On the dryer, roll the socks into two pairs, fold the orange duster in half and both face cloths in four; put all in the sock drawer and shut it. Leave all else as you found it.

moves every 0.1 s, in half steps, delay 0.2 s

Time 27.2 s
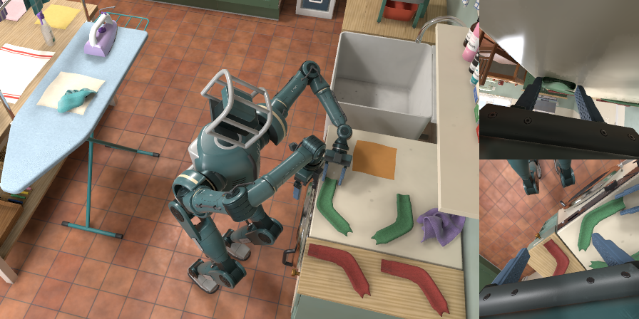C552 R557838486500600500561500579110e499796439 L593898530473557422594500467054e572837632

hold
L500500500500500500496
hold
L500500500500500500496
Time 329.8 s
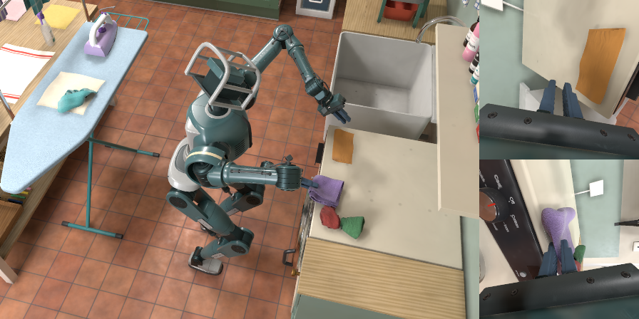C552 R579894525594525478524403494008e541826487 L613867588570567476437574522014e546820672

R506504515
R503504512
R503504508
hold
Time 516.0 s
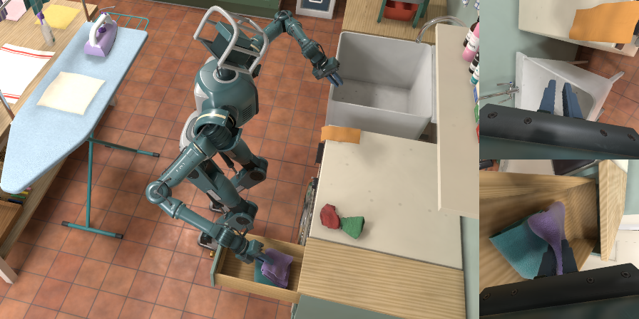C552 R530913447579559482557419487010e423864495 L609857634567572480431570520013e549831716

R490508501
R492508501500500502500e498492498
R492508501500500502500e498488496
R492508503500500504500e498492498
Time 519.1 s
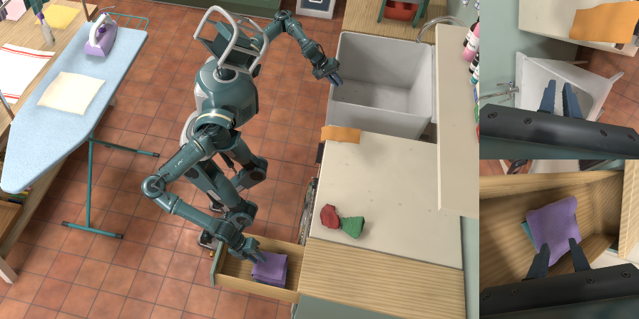C552 R519911449560579486577439482034e421850491 L609857634567572480431570520013e549831716

R493466505501500510500
R495468505501500508500
R498474504503500506500
R500484502502500504500
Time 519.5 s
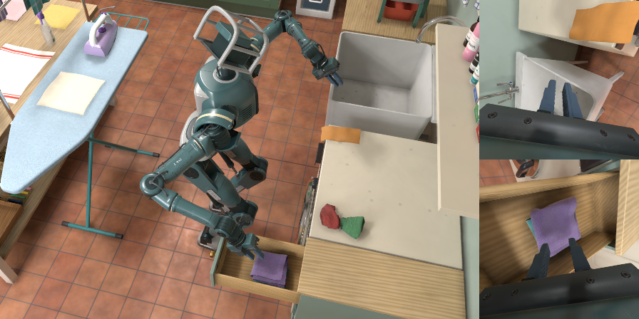C552 R517904450554583487581444482034e421847490 L609857634567572480431570520013e549831716

R500494502500500502500
hold
hold
R506492499502506500540
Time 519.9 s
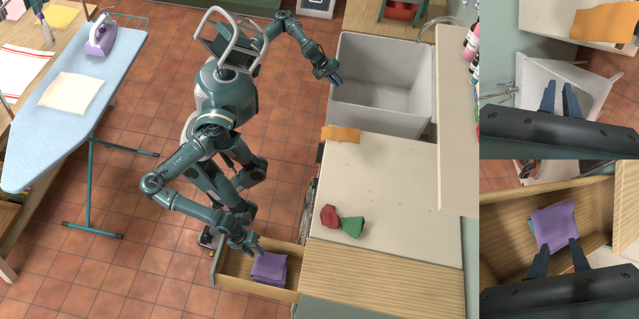C552 R517902451553584488582446481034e421846490 L609857634567572480431570520013e549831716

R512482501506512501540
R521470504508520503540e514498484
R527462507510526503540e520498480
R533456510512530503540e529494472
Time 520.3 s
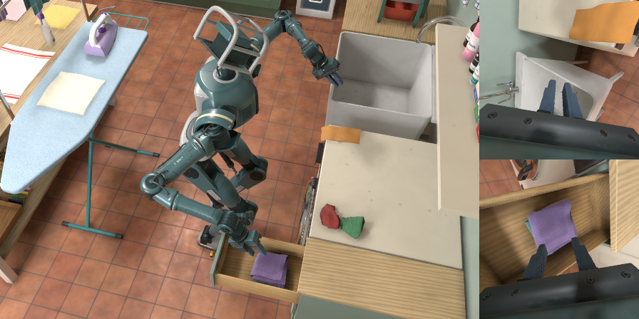C552 R520899451551585487581448472053e422845488 L609857634567572480431570520013e549831716

R538456516512532503540
R544458517514534502539
R545464519515532504500
R549468522515532504500
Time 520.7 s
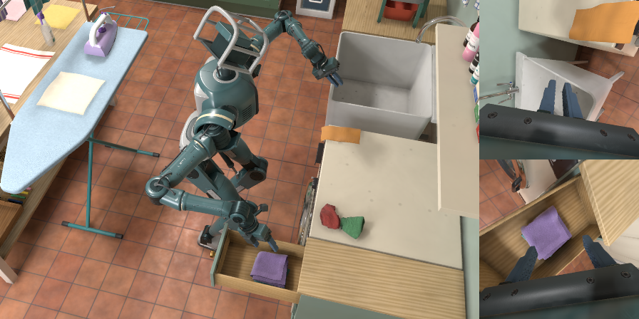C552 R528889454545588484573453450089e429843482 L609857634567572480431570520013e549832716

R554472528514534502500
R558474533514534502500
R563474539515534504500
R568476544515534504500
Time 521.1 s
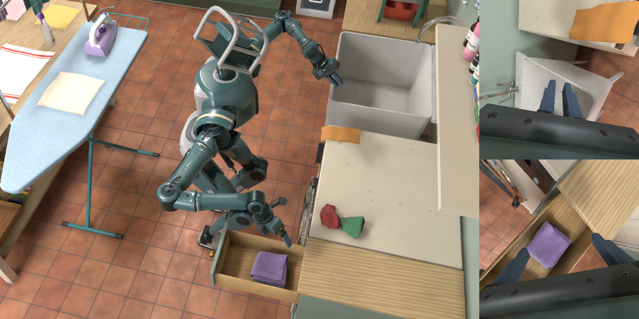C552 R539883460539591483559462429110e442840473 L609857634567572480431570520013e549832716

R572478550514532502500
R575480552514532502500
R575482552514534502500
R572486550514534502500
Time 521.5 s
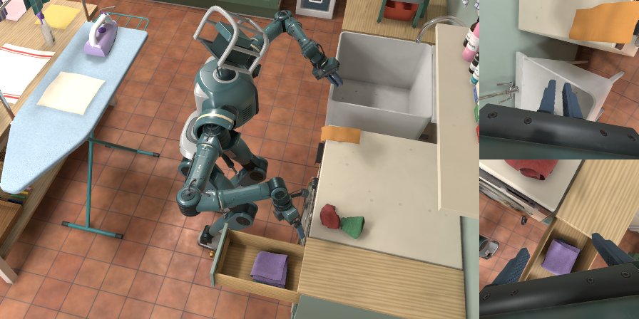C552 R554878471532594485541472413110e462834466 L609857634567572480431570520013e549832716

R570490548514534502500e597468499
R567496542513532505500e591470503
R567500538512532503500
R569510540514532502500
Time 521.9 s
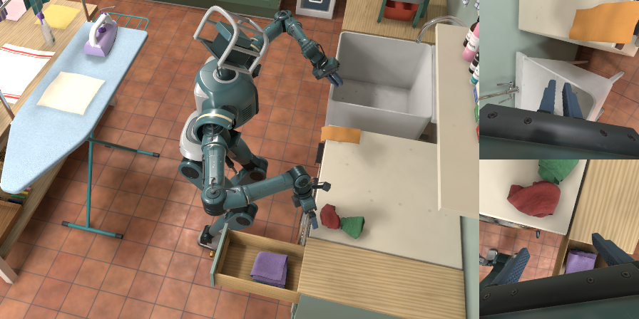C552 R569875481525596487518482403110e483828465 L609857634567572480431570520013e549831716

R569512538514530502500
R563516535512530503500
R554520528512530503500
R536524518512526503500
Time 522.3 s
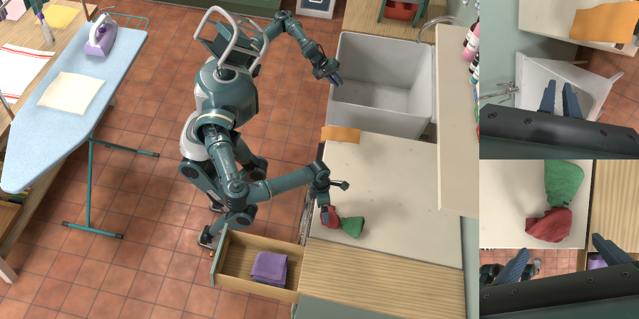C552 R583878489520598491496492400110e501826469 L609857634567572480431569520013e549831716

R521524506508520501500
R508528501506514501500
R504530500504508500500
R502526500502504500500
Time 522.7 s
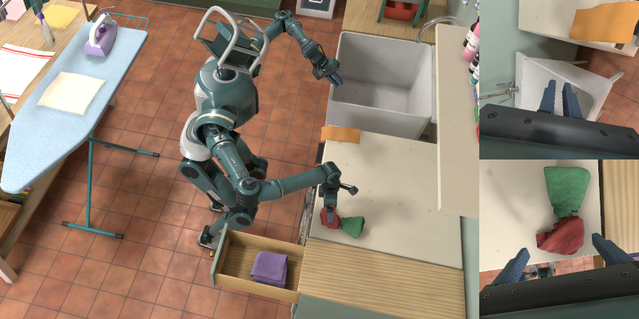C552 R589883492517598495480499402110e507828471 L609857634567572480431570520013e549831716

R500518500500504500500
R500508500
R500504500
hold
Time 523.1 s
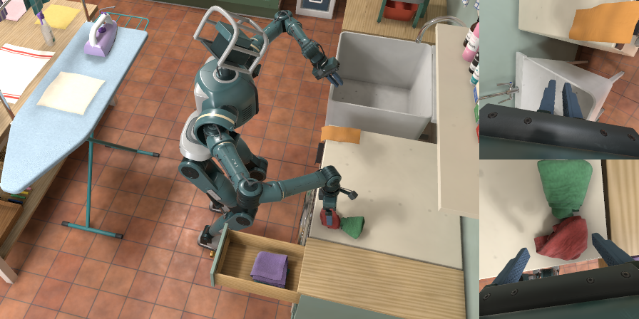C552 R589888492517598496477500403110e508829471 L609857634567572480431570520013e549831716

hold
R500502500
R500506500
R500510500
R498514498
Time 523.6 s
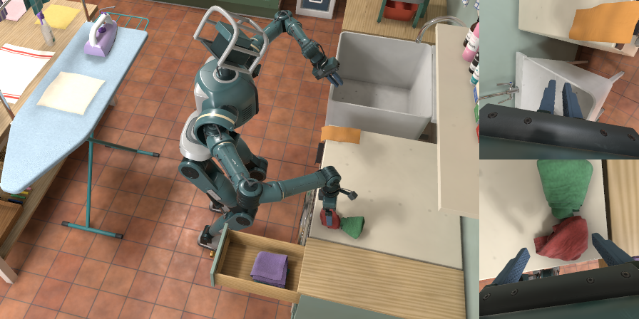C552 R589888492517598496477500403110e508830471 L609857634567572480431570520013e549831716

R498516498502500500500
R498518498
R500518500
R500518500
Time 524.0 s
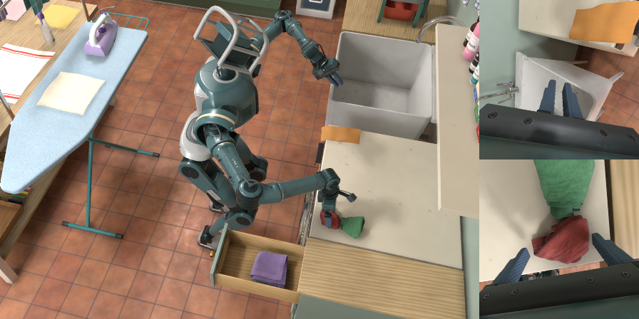C552 R589892491517598497477501403110e507831471 L609857634567572480431570520013e549831716

R500516500
R500514500
R500512502
R500510500
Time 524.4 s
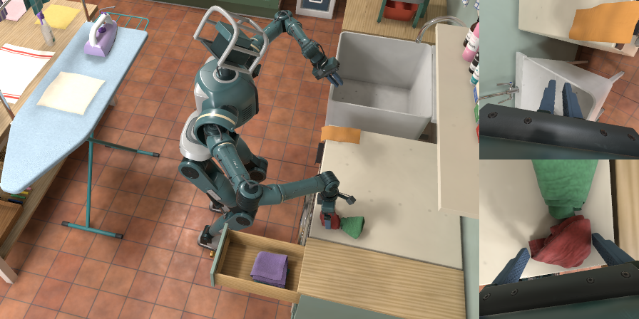C552 R589895491517598497477501403110e507832471 L609857634567572480431570520013e549831716

hold
hold
R500500500
hold
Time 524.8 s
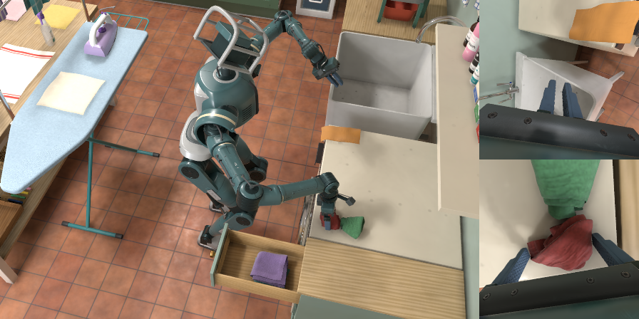C552 R589896491517598497477501403110e508833471 L609857634567572480431570520013e549831716

hold
R500502500
R500504500
R500504500
R500504500
R500506500
R500506500
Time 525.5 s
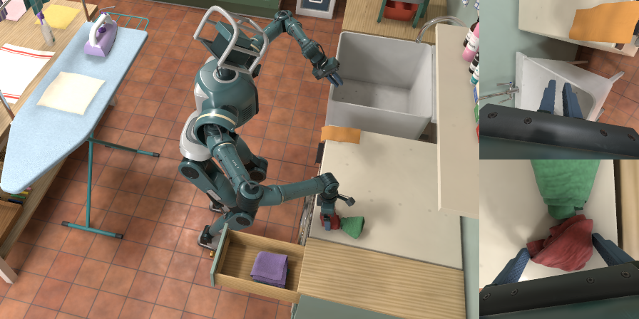C552 R589897491517598497477501403110e508833471 L609857634567572480431570520013e549831716

R500504500
R500500500
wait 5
R502500500500500500490
R502500500500500500490
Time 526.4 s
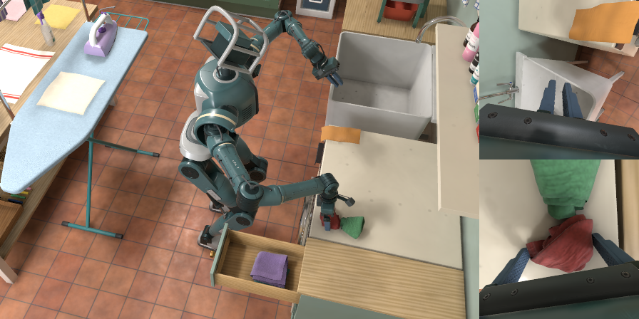C552 R589897491517598497477501403110e508833471 L609857634567572480431570520013e549831716

R500500500500500500490
R500500500500500500490
R500500500500500500490
R500500500500500500490
